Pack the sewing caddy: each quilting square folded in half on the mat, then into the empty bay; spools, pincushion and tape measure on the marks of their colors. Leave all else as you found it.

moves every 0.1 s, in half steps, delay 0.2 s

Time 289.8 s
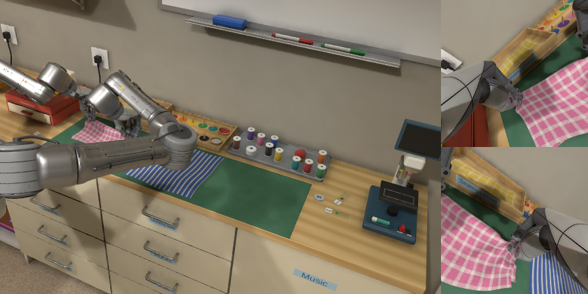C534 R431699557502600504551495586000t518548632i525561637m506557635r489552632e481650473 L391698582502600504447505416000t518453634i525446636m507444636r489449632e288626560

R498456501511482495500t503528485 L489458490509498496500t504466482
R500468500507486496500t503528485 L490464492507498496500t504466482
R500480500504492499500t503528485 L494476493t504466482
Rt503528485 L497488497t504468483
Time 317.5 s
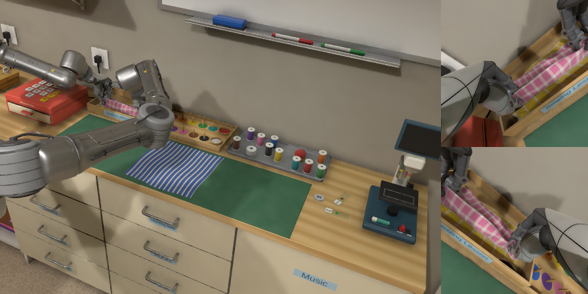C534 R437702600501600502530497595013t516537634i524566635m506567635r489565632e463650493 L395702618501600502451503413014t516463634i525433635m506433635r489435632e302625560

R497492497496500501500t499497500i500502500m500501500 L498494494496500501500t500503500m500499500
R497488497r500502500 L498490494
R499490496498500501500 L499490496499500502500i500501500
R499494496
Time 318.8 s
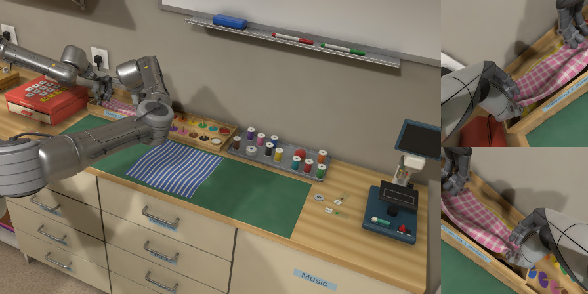C534 R436697599500600500530500595023t515531634i525570635m506570635r489571632e463647494 L395697617500600500451500413022t515469634i525431635m506430635r489430631e302621560

R495460487504500499500 L495460487503500497500
R495468487504500499500 L495468487504500499500
R495478489504500499500 L496478491504500499500
L498490494
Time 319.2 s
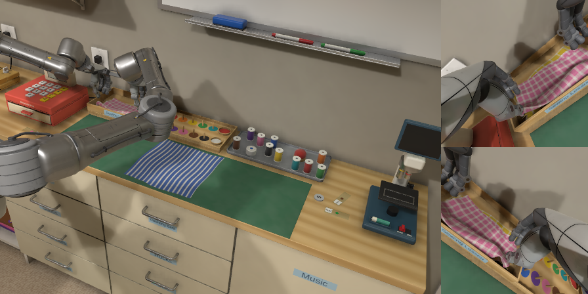C534 R436689597501600502530498595023t515531634i525570635m506570635r489571632e465643492 L394689616501600502451502413022t515469634i525431635m506430635r489430631e299616559

R499496498 L499496496
R499498498
hold
hold
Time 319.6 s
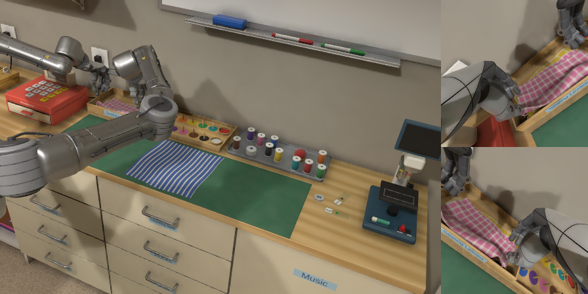C534 R436688597501600503530497595023t515531634i525570635m506570635r489571632e466643492 L394688615502600503451503413022t515469634i525431635m506430635r489430631e299616559

hold
hold
hold
R499498496 L499498496
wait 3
R502496485i500501500m500501500r500501500 L500496485i500499500m500499500r500499500
R507492471 L503492472
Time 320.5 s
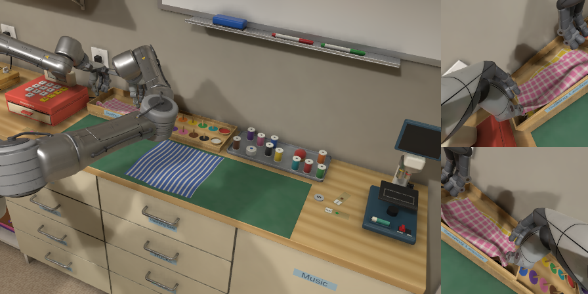C534 R436688597501600503530497595023t515531634i525570635m506570635r489571632e466643492 L394688615502600503451503413022t515469634i525431635m506430635r489430631e298616559

R515488453e530506472 L509488454
R517488438e539506461 L513488439
R523490428498500501500e544504454 L517490430498500501500
R526492423496500501500 L520494427
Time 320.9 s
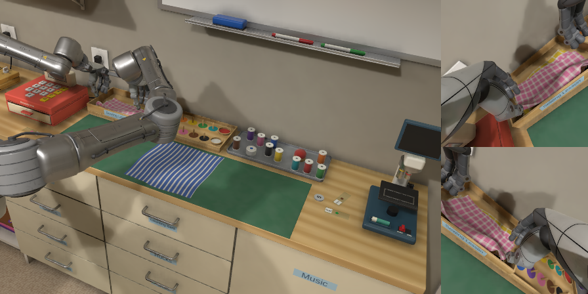C534 R438687590501600504530496595024t515531634i525571635m506571635r489571632e473643485 L395687608502600503451504413023t515469634i525430635m506429635r488429632e297614559

R527494423 L522496426496500501500
R530498424496500501500 L524498426497500503500
R532500426494500502500 L527498427497500503500e532488496
R534502425494500502500 L528502427
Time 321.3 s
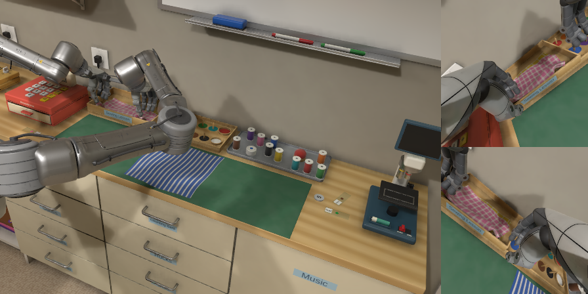C534 R443686574501600503530497595024t515531634i525571635m506571635r489571632e483642472 L399686593501600502451502413023t515469634i525430635m506429635r488429632e300612558

R534504425494500502500 L529506428496500501500
R532508426494502502500 L529506430496498501500
R533510427494502502500 L531510430495498503500
R535510429494502502500 L531512430495498503500
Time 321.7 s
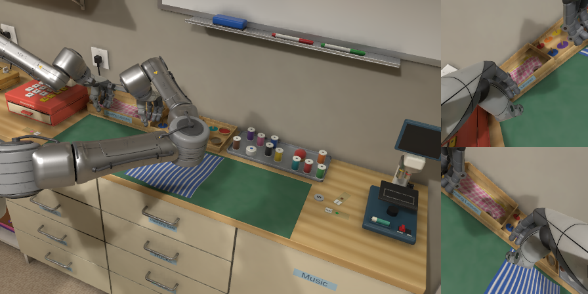C534 R451687558500600500531500595024t515531634i525571635m506571635r489571632e491641458 L406687577500600500451500413023t515469634i525430635m506429635r488429632e307611558

R538514430495502503500 L534514431e552506493
R538516432495502503500 L532516434496498501500e555504490
R537516437494502502500 L531518438495498503500
R533516444494502502500 L529516445
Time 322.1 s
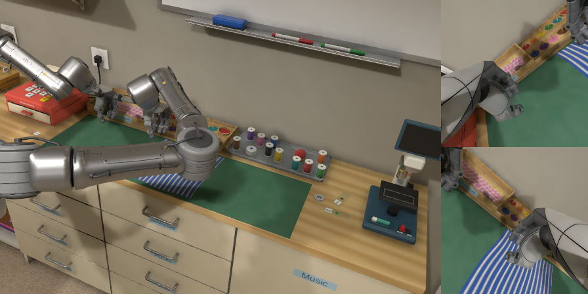C534 R459690543499600497532503595024t515531634i525571635m506571635r489571632e497640443 L413690562499600497452497412023t515469634i525430635m506429635r488429632e318612556

R524514457 L524512459496498501500
R517510471496502501500 L515510471
R507504486 L507504486
L499500496
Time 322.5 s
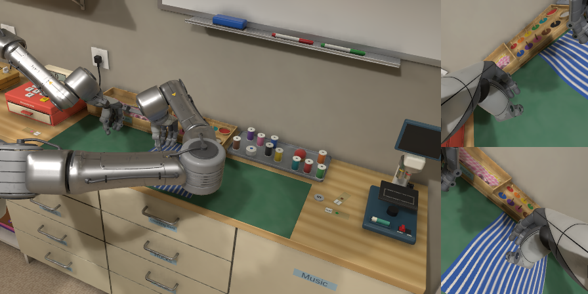C534 R465694532498600494533506594024t515531634i525571635m506571635r489571632e499638433 L420693552497600494454493411023t515469634i525430635m506429635r488429632e326614554

R498498499
hold
hold
hold
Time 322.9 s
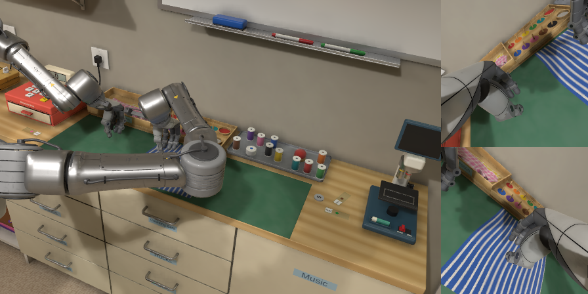C534 R466694531497600493534507594024t515531634i525571635m506571635r489571632e499638432 L420694551497600494454493411023t515469634i525430635m506429635r488429632e327614554

hold
hold
L496498501
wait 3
B501496500
B502485500
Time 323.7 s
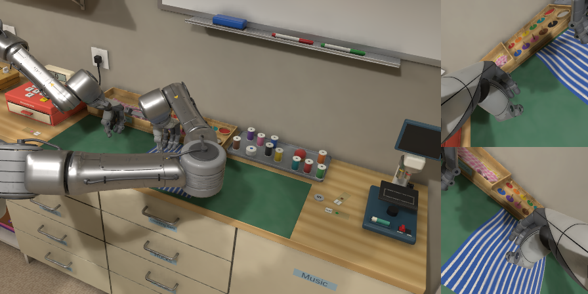C534 R466694531497600493534507594024t515531634i525571635m506571635r489571632e499638432 L420694551497600494454493411023t515469634i525430635m506429635r488429632e326614554

R500498500 B504471499
B506458499
B508450499
B508447499
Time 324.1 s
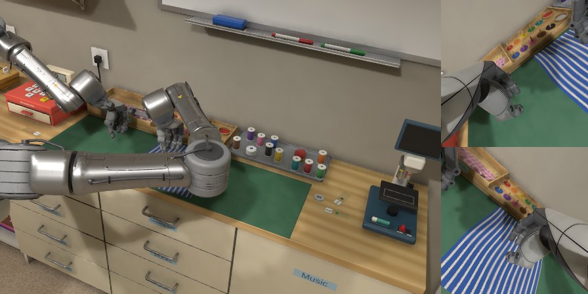C534 R474694529498600493534507594024t515531634i525571635m506571635r489571632e510638430 L428694549497600494454493412023t515469634i525430635m506429635r488429632e338614551

R498498499 B507451499
B506461499
B504474499
hold
